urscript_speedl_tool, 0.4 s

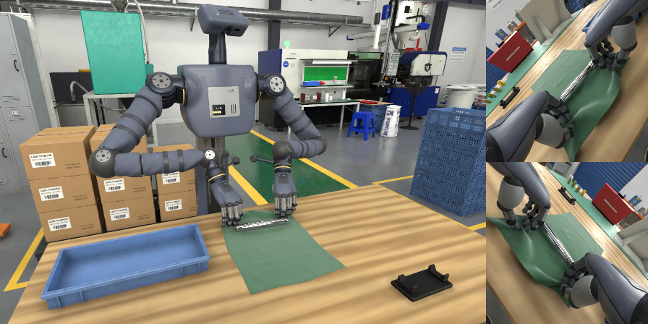R -36 477 788, 1 100 -1, 64 -1 -77, 0, tips 16 41 122, 21 55 124, 4 57 124, -12 55 122, -27 57 109. L 123 476 843, 0 100 -1, 2 1 100, 9, tips 16 -36 123, 21 -60 124, 4 -60 125, -12 -58 122, -28 -60 109. Base. Camera 1310, 0 33 95, 100 0 0

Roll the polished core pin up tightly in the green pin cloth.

speedl(in_tool([-0.001, 0.001, 0.000, 0.00, 0.00, 0.00]), a=5) # right
rq_move(254) # right
set_thumb([0.002, 0.008, -0.001]) # right
set_index([0.001, -0.002, -0.001]) # right
set_middle([0.000, -0.004, 0.001]) # right
set_ring([0.000, -0.003, 0.000]) # right
set_little([0.000, -0.003, 0.000]) # right
speedl(in_tool([0.000, -0.002, 0.001, 0.00, 0.00, 0.00]), a=5) # left
rq_move(254) # left
set_thumb([0.001, -0.016, -0.006]) # left
set_index([0.001, 0.012, -0.003]) # left
set_middle([0.000, 0.009, -0.003]) # left
set_ring([0.000, 0.004, 0.000]) # left
set_little([0.000, 0.004, 0.000]) # left
set_base([0.000, 0.000, 0.000])
